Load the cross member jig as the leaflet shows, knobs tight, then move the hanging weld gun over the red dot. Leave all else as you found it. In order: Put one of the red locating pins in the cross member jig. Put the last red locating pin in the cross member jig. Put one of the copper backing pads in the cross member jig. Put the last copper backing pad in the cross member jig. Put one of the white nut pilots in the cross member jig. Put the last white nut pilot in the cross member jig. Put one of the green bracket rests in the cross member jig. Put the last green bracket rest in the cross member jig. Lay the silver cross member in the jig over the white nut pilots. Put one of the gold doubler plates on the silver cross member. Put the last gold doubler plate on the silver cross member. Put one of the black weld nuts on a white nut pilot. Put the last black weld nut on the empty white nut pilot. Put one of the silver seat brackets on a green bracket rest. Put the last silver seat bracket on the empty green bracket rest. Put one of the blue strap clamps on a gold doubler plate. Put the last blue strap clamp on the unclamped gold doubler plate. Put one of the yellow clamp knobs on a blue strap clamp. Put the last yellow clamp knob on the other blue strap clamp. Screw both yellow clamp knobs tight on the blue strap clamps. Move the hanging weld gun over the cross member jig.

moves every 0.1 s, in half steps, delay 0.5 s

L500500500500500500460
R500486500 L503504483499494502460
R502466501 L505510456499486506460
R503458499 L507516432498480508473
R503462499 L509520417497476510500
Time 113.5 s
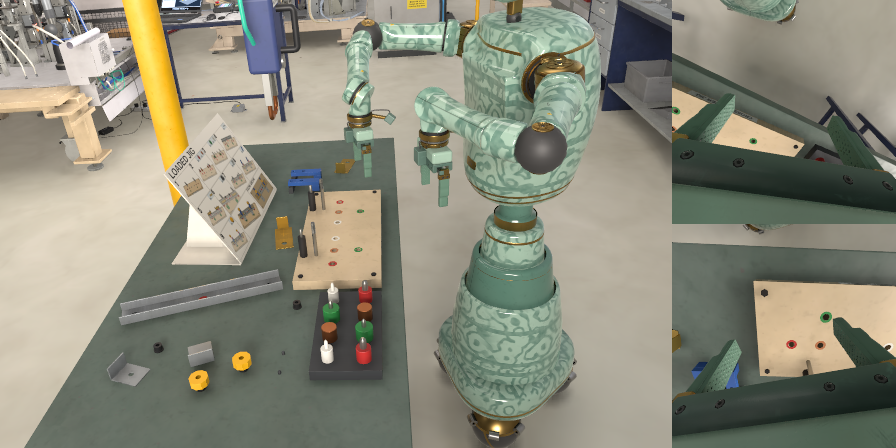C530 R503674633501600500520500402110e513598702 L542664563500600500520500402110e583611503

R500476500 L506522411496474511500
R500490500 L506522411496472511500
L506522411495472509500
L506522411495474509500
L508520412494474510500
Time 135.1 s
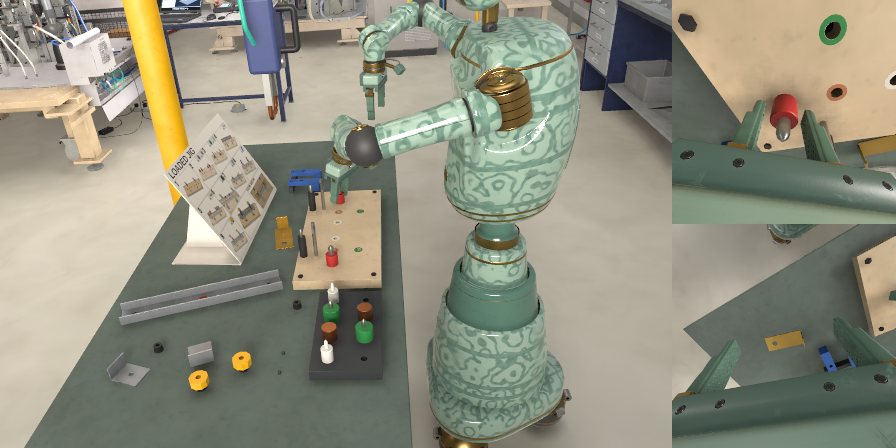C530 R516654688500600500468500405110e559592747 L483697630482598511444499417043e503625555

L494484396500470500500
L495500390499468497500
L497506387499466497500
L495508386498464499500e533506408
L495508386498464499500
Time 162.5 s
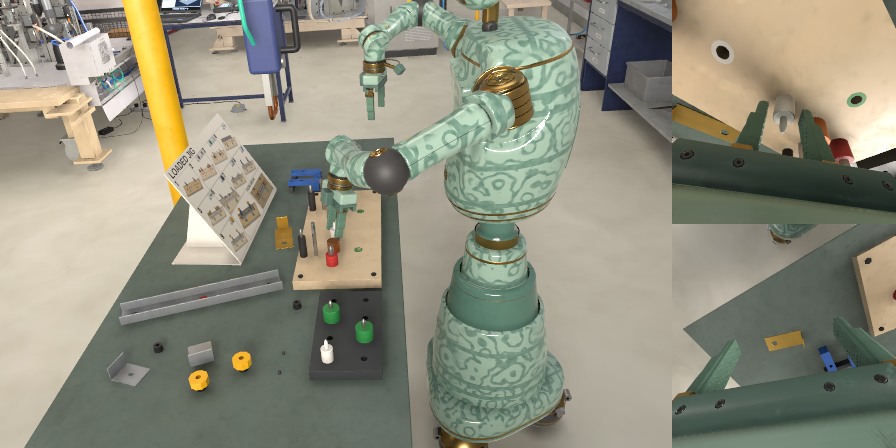C530 R516654688500600500468500405110e559592747 L479694580480598490544500410037e512622518

L498478397501486498500
L497494396501486498500
L495506395498486499500
L497512396498486499500
L497510396500486500500
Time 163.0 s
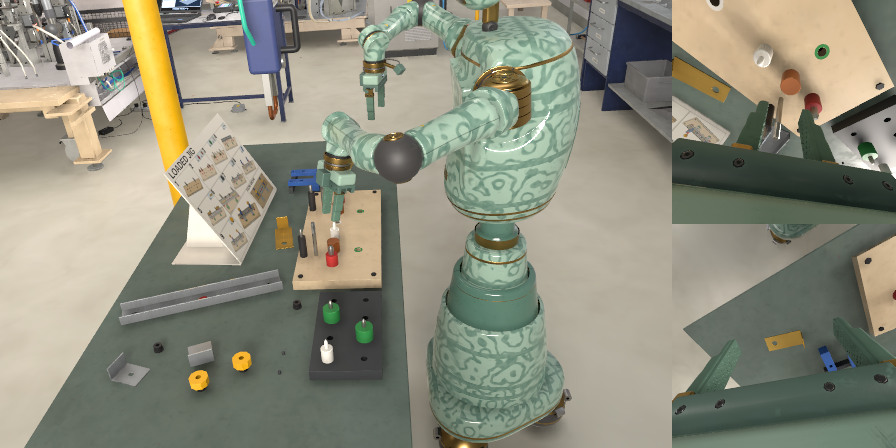C530 R516654688500600500468500405110e559592747 L479676564481597489550500413037e518611504

L497510396499486502500
L498512394499486502500
L497512396500486500500
L495510395500484500500
L495510395500486500500
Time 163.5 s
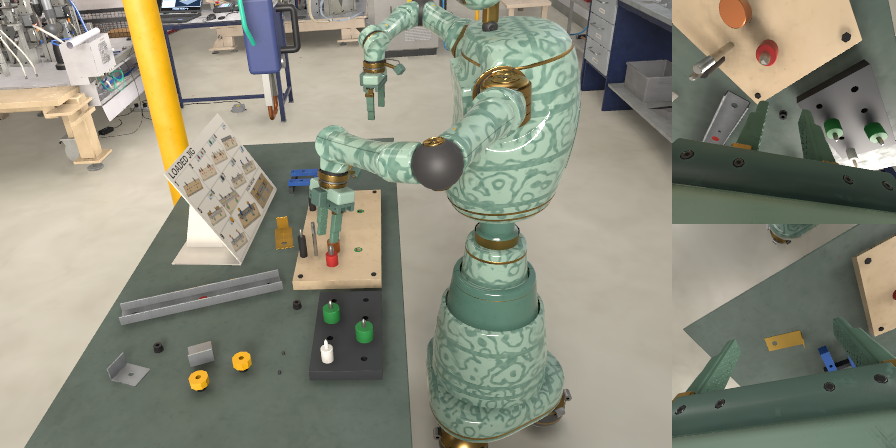C530 R516654688500600500468500405110e559592747 L477675535483598487561500421037e535609489

L495510395500486500500
L497510396499486502500
L497510396499486502500
L496510400500486500500
L496510409500488500500
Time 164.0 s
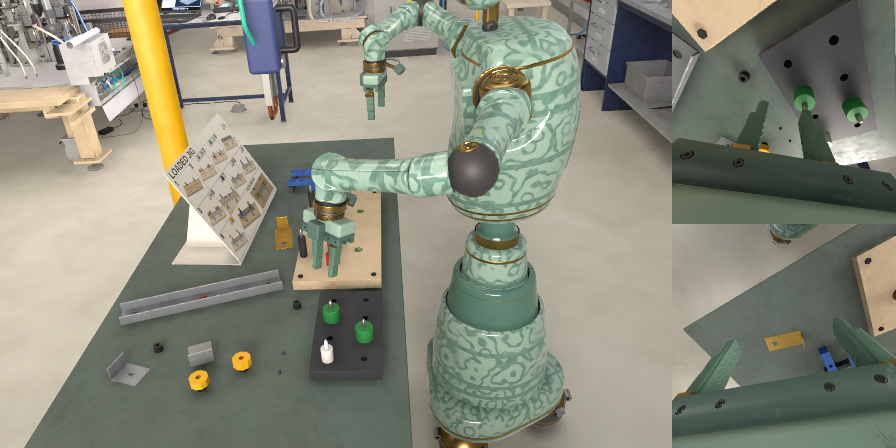C530 R516654688500600500468500405110e559592747 L476678506485598485571500430037e548609482

L498508433500492500500
L498504460499494502500
L499500483
hold
hold
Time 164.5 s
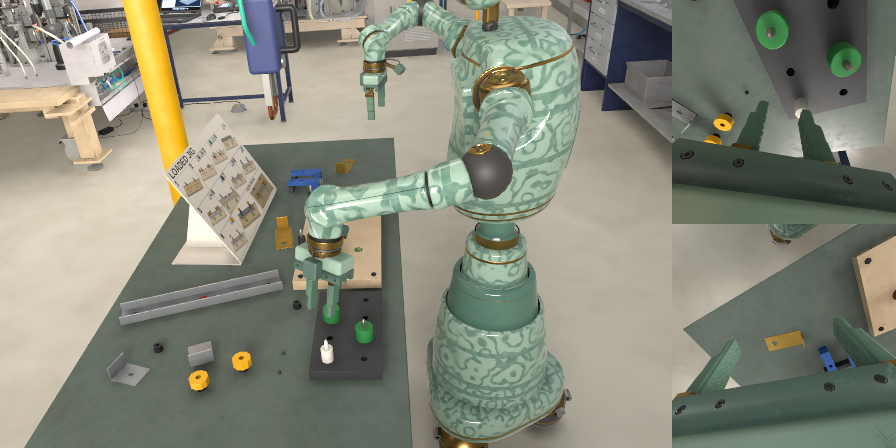C530 R516654688500600500468500405110e559592747 L475681477488598484580500440037e552609480

hold
hold
L509520501498500499500
L515542502497500498500
L513548501
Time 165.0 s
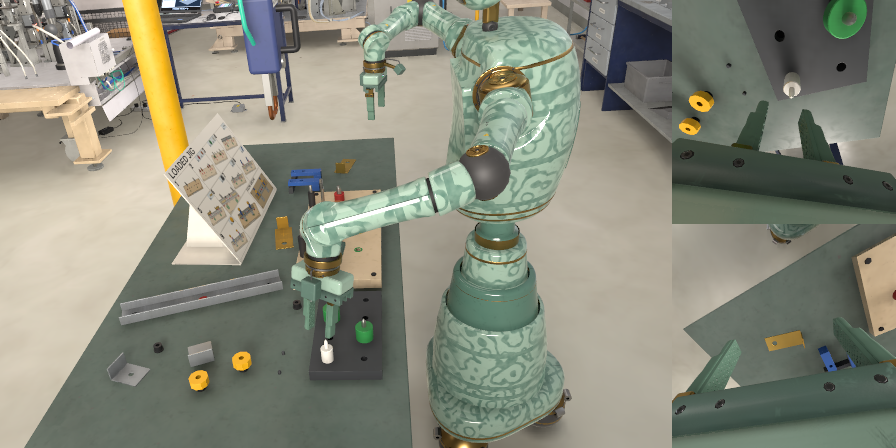C530 R516654688500600500468500405110e559592747 L474683466488598483583501444037e551610481

L506544501
L502542501
L501536498
L501520498
L500506500
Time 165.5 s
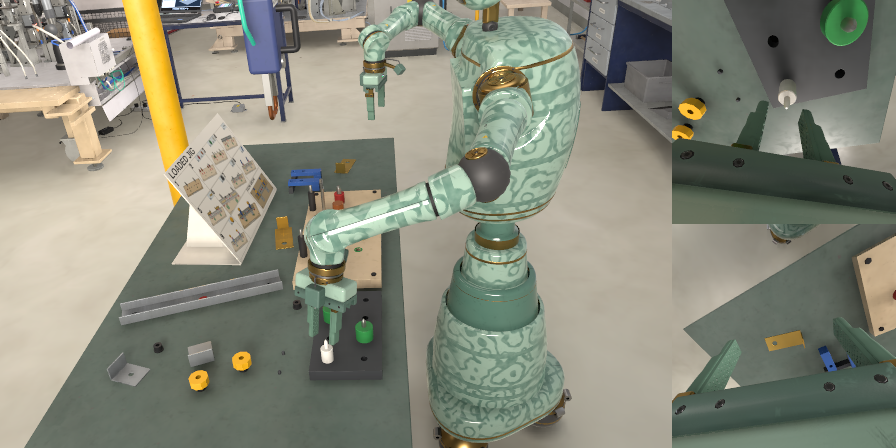C530 R516654688500600500468500405110e559592747 L476689466489598482583499444037e551611481

L502500501
hold
L501498498500500500463
hold
hold
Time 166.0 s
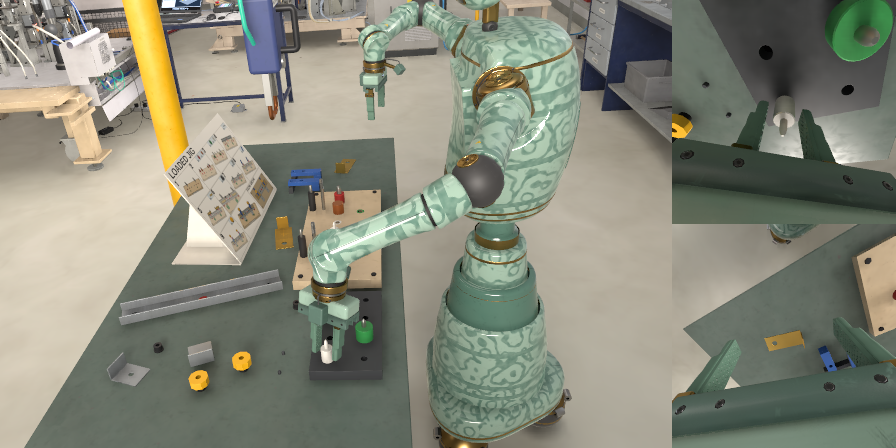C530 R516654688500600500468500405110e559592747 L476698466489598482583499444037e549614482

hold
hold
hold
L501466503
L501434510500502500500
L502428536500508500500
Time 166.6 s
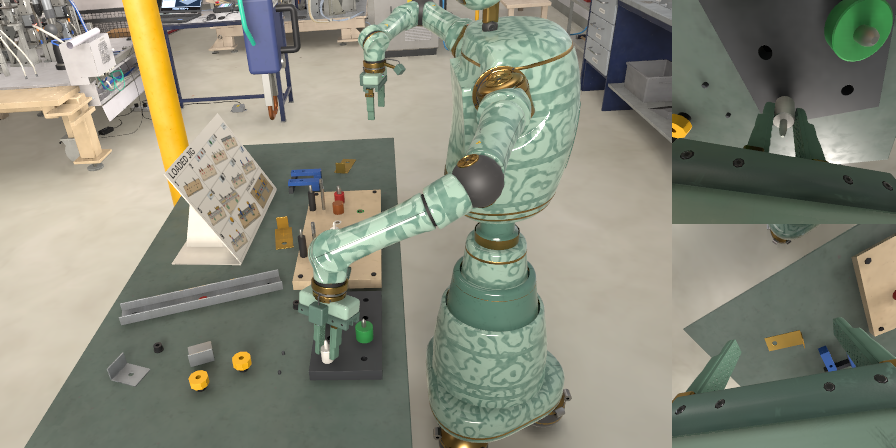C530 R516654688500600500468500405110e559592747 L477698466489598482583499444023e549614482

L504436565500514500500
L503452585500518500500
L503466597500522500500
L503474604501524498500
L503478604501524498500
L502486606501524498500
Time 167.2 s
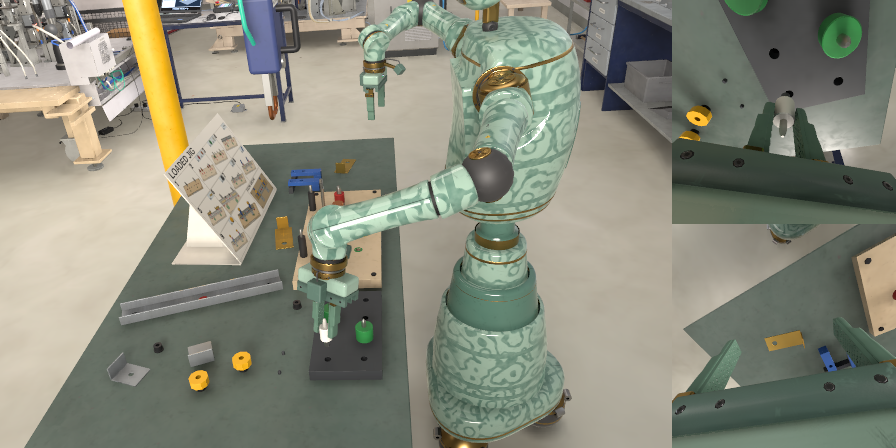C530 R516654688500600500468500405110e559592747 L477685472488598482580499441023e553611480

L503492609500524500500
L503496609500524500500e464498514
L505496605501524498500e457496518
L503494604503524499500
L503496604503524499500
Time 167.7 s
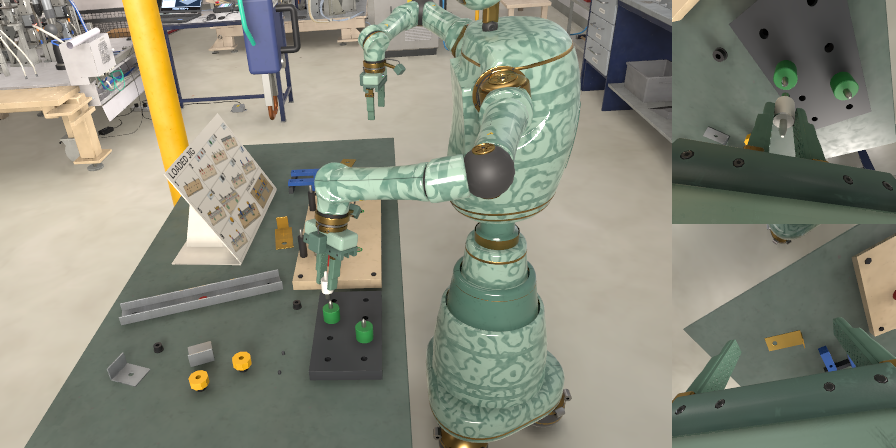C530 R516654688500600500468500405110e559592747 L477677499484598485566499425023e553609480

L505496605500524500500
L504496607500524500500
L502496606500524500500
L504498607501524498500
L505500605503524499500
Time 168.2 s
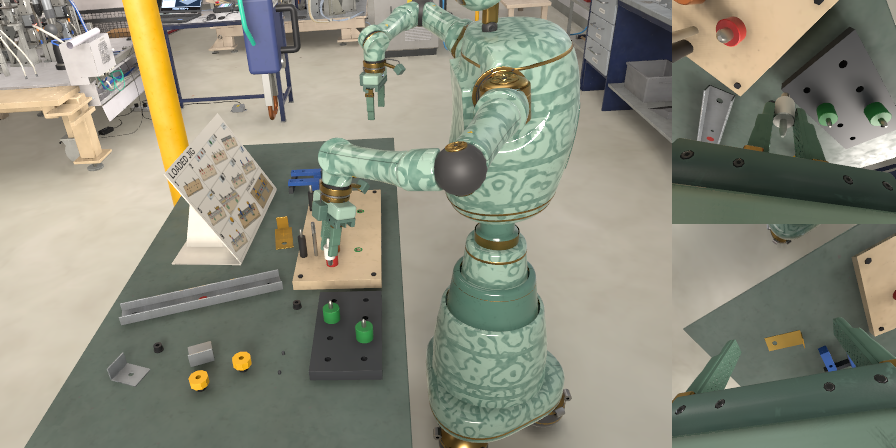C530 R516654688500600500468500405110e559592747 L478676528482598489548499412023e542609485

L503502604502524501500
L503504604502524501500
L505506605500524500500
L504514603501522498500
L504526600503522499500
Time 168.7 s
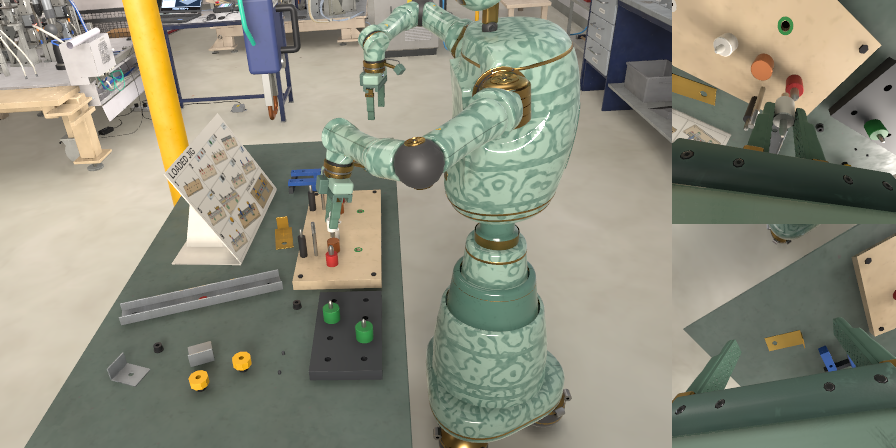C530 R516654688500600500468500405110e559592747 L479676558481598493526499403023e526611497

L504538588502520501500
L503542574502516501500
L501538545502510501500
L502532520502506501500
L501516505
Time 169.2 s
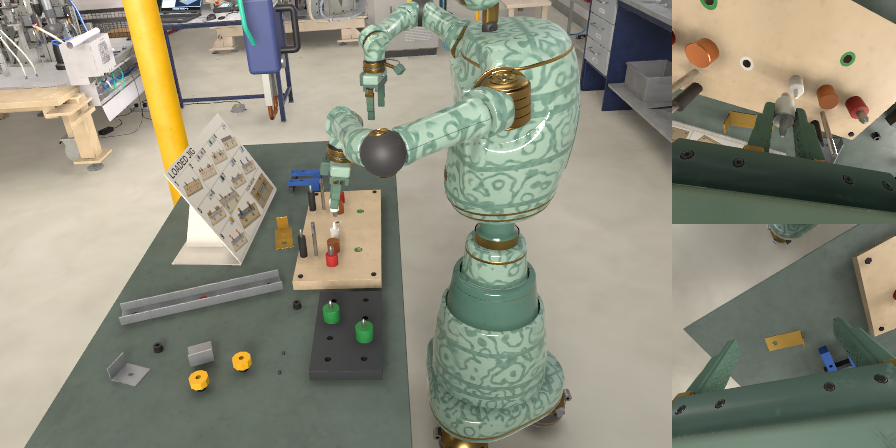C530 R516654688500600500468500405110e559592747 L480679587480598498504499400023e511613516

L501504498
hold
hold
L501506498
L498514499497500501500
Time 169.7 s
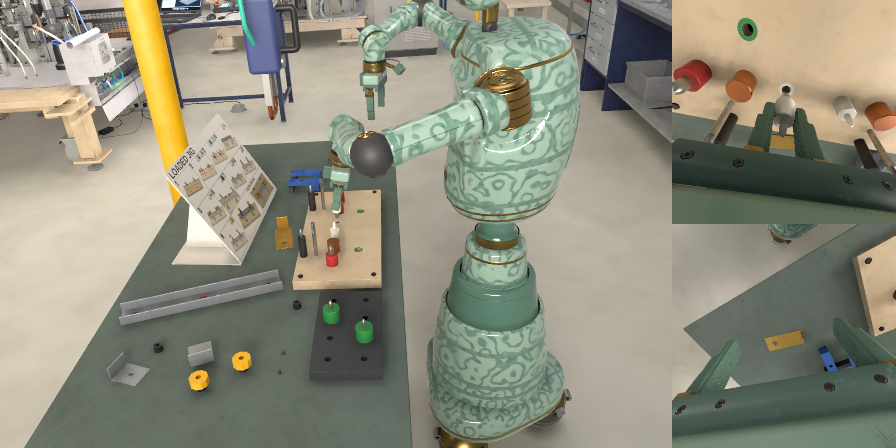C530 R516654688500600500468500405110e559592747 L481689601480598501493500400023e506619530

L498518499
L500518500
L500516500
L501518498
L501518498
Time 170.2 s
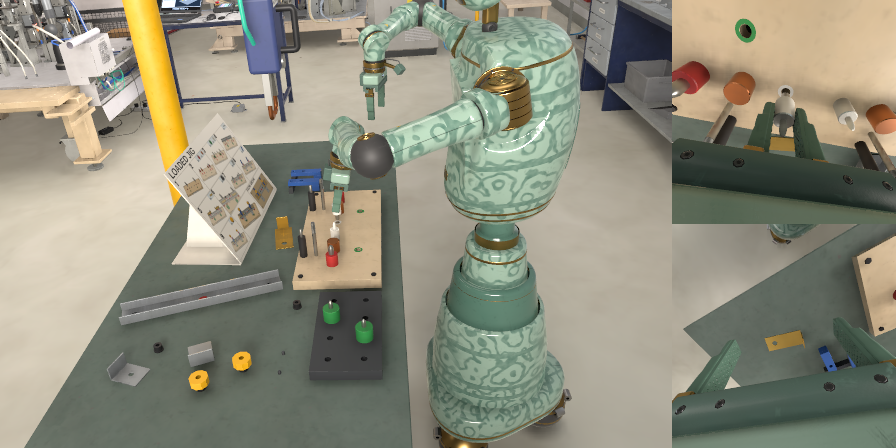C530 R516654688500600500468500405110e559592747 L481691601480598501493500400023e506620530

L501516498
L501510498
hold
hold
L500502500500500500514
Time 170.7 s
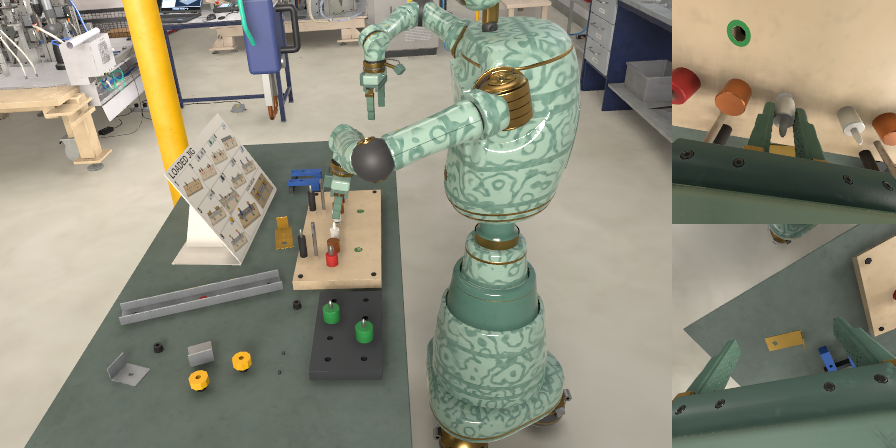C530 R516654688500600500468500405110e559592747 L481696601479598501493499400023e506623531

hold
hold
hold
L501498498
hold
hold
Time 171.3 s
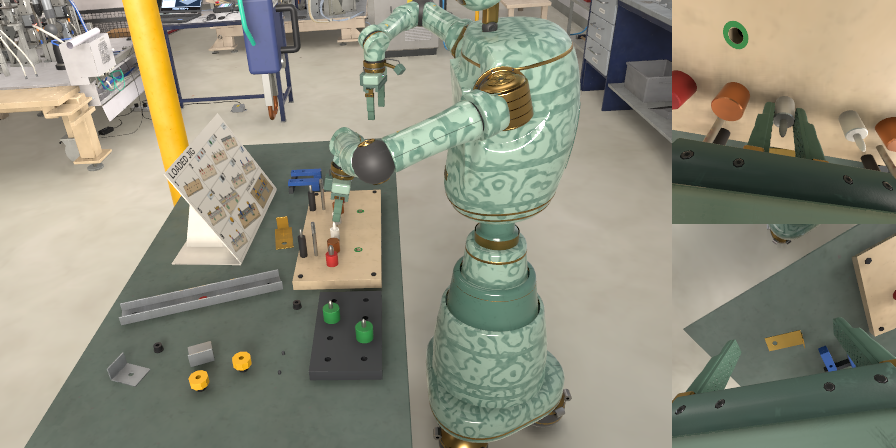C530 R516654688500600500468500405110e559592747 L481697601479598501493499400033e506624531

hold
L502456501500500500508e497482494
L503416495e496458484
L505426468500496500500
L507452437500492500500
L508478412500488500500
L512492398498486499500
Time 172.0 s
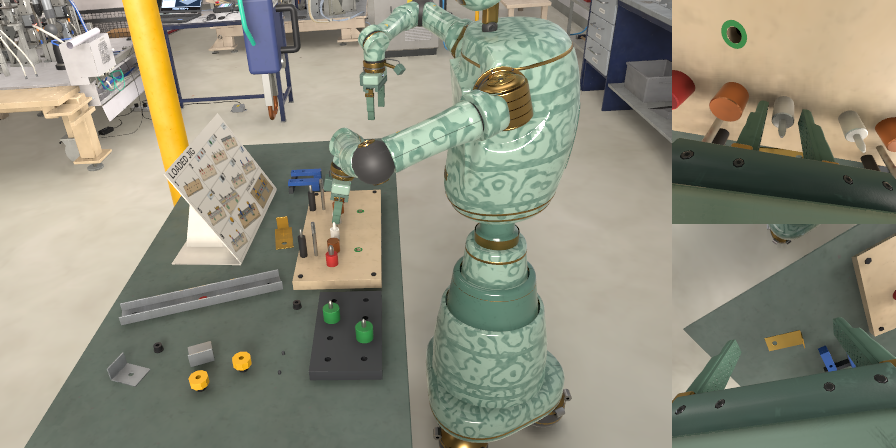C530 R516654688500600500468500405110e559592747 L481698600479598501493499400037e506624531

L514498390498486499500
L514500390500486500500
L511500391500486500500
L513500392498486499500
L513498392498486499500
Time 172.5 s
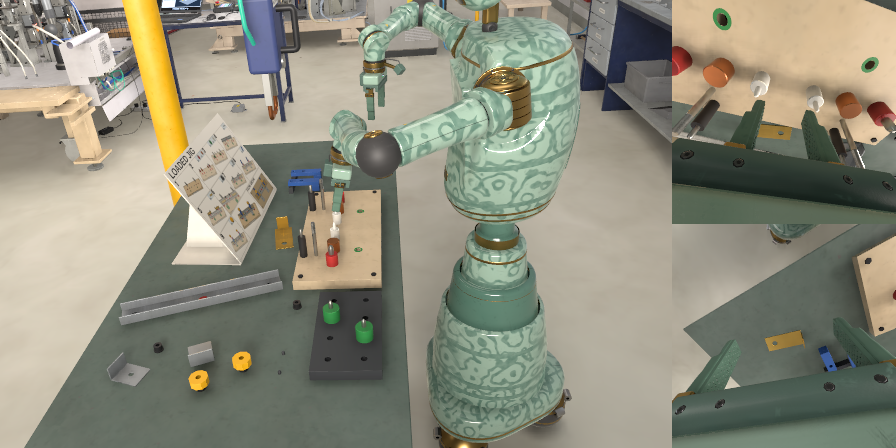C530 R516654688500600500468500405110e559592747 L482683588479598500498500400045e510615519

L513498392500486500500
L513500392500486500500
L513500392498486499500
L513500392498486499500
L512500393500486500500
